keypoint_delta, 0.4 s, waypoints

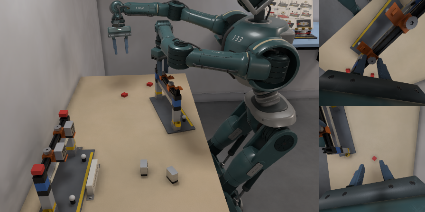R -195 477 1352, 7 97 -25, -96 0 -26, 43. L 11 536 1232, 0 100 1, -71 0 -71, 31. Base. Camera 734, -1 51 86, 100 1 0

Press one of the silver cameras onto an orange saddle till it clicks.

R500500500505500502496500499 L500495500495501495505501505 B500500500
